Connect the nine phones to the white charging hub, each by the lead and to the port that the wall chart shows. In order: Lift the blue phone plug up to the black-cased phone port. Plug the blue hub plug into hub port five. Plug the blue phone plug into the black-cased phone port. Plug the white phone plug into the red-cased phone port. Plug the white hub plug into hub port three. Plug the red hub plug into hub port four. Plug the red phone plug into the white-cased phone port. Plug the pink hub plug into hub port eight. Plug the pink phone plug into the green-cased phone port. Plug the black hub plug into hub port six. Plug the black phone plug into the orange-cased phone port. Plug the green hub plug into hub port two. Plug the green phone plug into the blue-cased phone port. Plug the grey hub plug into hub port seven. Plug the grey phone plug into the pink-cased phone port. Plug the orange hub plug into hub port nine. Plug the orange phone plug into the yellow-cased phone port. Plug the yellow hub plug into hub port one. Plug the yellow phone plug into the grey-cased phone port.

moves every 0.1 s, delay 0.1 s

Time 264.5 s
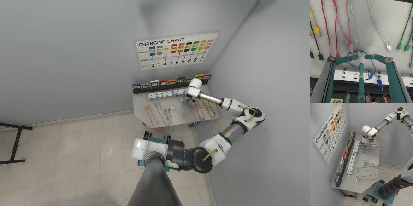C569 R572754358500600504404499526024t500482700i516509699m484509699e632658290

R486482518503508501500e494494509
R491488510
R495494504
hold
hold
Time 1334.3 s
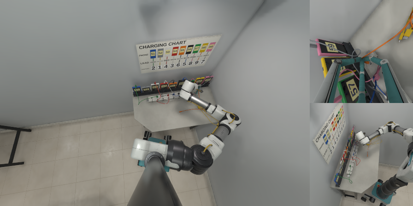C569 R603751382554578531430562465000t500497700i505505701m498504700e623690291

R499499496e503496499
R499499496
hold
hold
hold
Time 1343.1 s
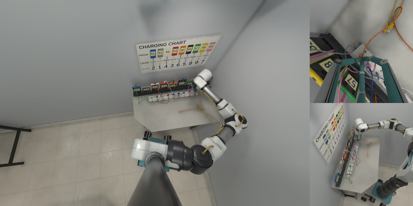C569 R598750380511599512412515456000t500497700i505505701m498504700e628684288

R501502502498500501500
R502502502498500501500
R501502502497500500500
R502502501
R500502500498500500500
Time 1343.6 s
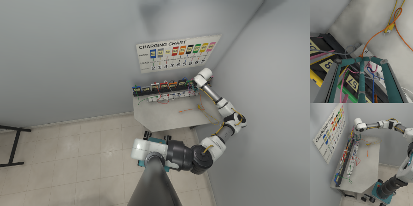C569 R599751381510599509411513455000t500497700i505505701m498504700e627683290

R500502500
hold
hold
hold
hold
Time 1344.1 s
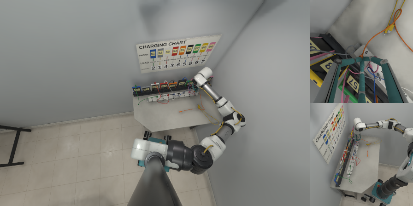C569 R600751381510599507411512455000t500497700i505505701m498504700e626683291

R498501498
R497500498501500500500
R496500497
R495499497501500501500
R495499496501500501500
R495500496501500502500
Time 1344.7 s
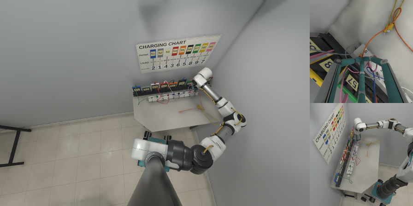C569 R598750381509599508411512455000t500497700i505505701m498504700e627683290

R495500496
R495500497501500501500
R495500498
R496500498
hold
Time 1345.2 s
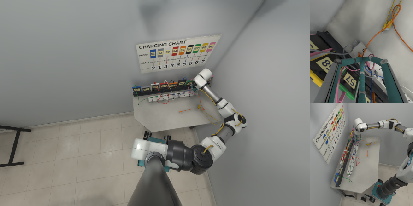C569 R596750380508599510411511455000t500497700i505505701m498504700e627684289

hold
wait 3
R500500500500500502500
R500500500500500503500
R501500500500500505500
R501500499499500506500
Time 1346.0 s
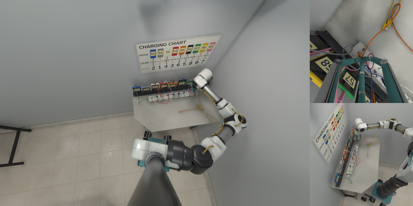C569 R596750380505599510411509455000t500497700i505505700m498504700e628684288

R501500499499500506500
R502500499499500506500
R502500500500500506500
R502500500500500507500
R502501499500500507500
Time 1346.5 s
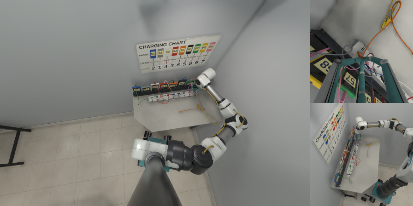C569 R596750380497600509411502455000t500497700i505505701m498504700e629684287

R502500499500500506500
R502500499500500505500
R501500500500500505500
hold
hold
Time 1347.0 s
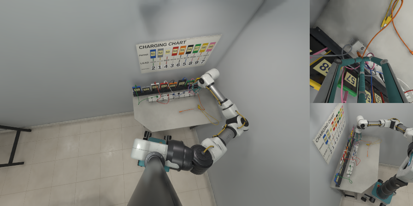C569 R596751380488599509411493455000t500497700i505505701m498505700e630684285

hold
hold
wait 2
R501500500499500499500
R502501500
R502501501499500498500
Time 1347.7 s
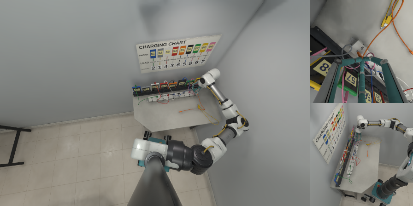C569 R596751380487599508411492455000t500497700i505505700m498505700e630684285

R502501501499500497500
R502500501499500497500
R502500501499500497500
R503500501
R503500501499500497500
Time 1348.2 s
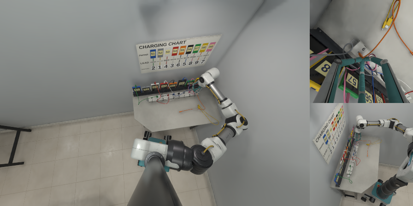C569 R598751381490599507411494455000t500497700i505505700m497505700e629684287

R502501501499500497500
R502501502499500496500
R501501502499500496500
R501501501499500496500
R501501501499501496500
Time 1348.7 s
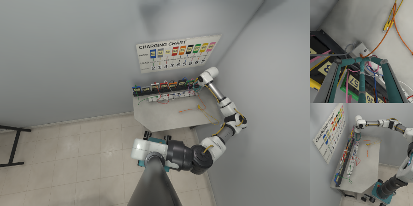C569 R599751382494600505411497455000t500497700i505505701m498505700e628683289

hold
R501501500500500498500
hold
R501501499500500499500
hold
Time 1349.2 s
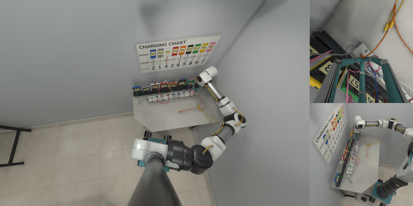C569 R600751382497600505411500455000t500497700i505505700m498505700e627683290

hold
R500501499
hold
hold
hold
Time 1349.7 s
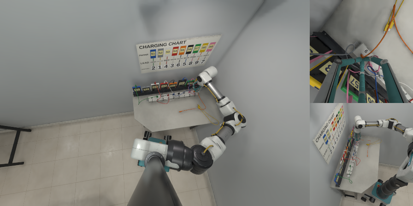C569 R600751382497600505411500455000t500497700i505505700m498505700e627683290

hold
hold
hold
hold
hold
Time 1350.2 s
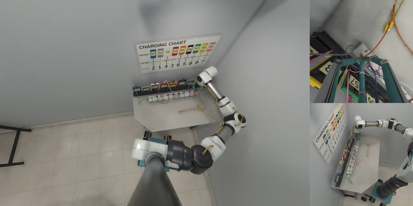C569 R600751382497600505411500455000t500497700i505505700m498505700e627683290

hold
hold
R500501499500500498500t500520492i475484488m522484488
R500501499500500497500t500521491i474483486m524483487
R500502500499500496500m525483486
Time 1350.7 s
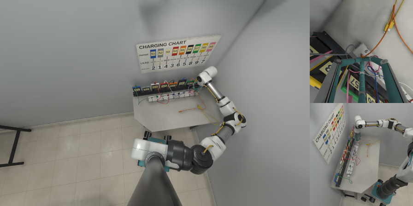C569 R600751382499600505411501455000t500497700i505505700m498504700e627683290

R501502500499500495500i473483485
R501502500499500495500
R501503499499500495500i473483486
R500504499498500495500
R500504500498501495500
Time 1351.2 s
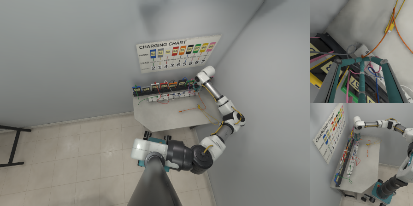C569 R601751382505600504411506455000t500497700i505505700m498504700e626683292

R499505500
R499505500498500497500
R500505499
R500505499499500499500
hold
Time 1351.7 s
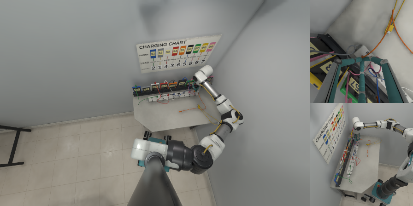C569 R601752383509600501411508455000t500497700i505505700m498504700e624683294

hold
hold
hold
Ri473483486
hold
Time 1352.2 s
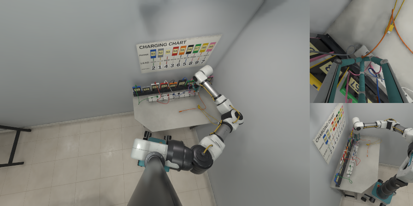C569 R601752383508600501411508455000t500497700i505505700m498504700e624683294

hold
hold
hold
R501504499t500522490i472482485m526483486
Rt500523490
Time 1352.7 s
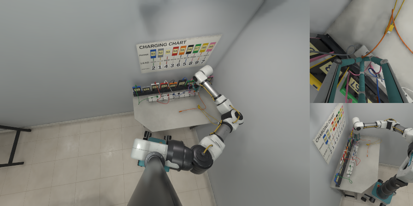C569 R601752383508600501411508455000t500497700i505504700m497504700e624683294

R501505498i471482485
hold
Rm526482485
R499504498
R499505499
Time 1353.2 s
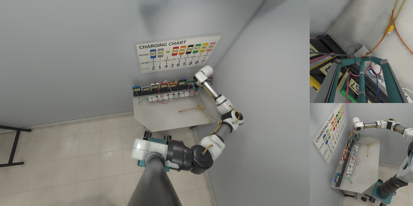C569 R602752382509600501411508455000t500497700i505504700m497504700e624683294

Re500499500
R498505499
hold
R499506498
hold
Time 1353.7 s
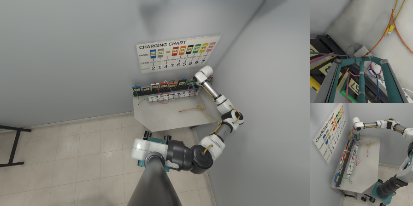C569 R602753383509600502411508455000t500497700i505504700m497504700e624683294

hold
R498506499
hold
hold
hold
